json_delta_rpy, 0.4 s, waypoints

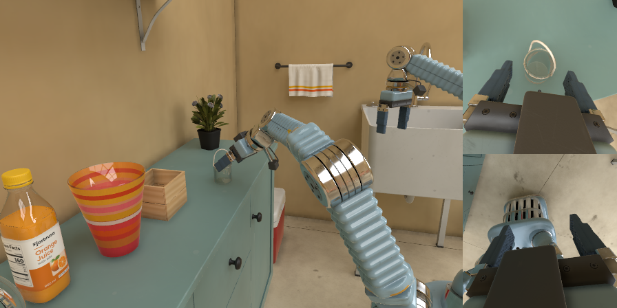R 425 -203 153, 0 0 -100, 0 -100 0, 94. L 604 315 76, 71 30 -64, 39 -92 0, 86. Camera -240 734 418, 85 -43 -32, -46 -89 -3

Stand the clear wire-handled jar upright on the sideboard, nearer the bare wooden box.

{"right": {"position": {"x": -0.1, "y": -0.3, "z": -0.1}}, "left": {"position": {"x": 37.8, "y": 16.5, "z": -34.8}, "rotation": {"roll": 0.1, "pitch": -0.2, "yaw": -0.5}}}
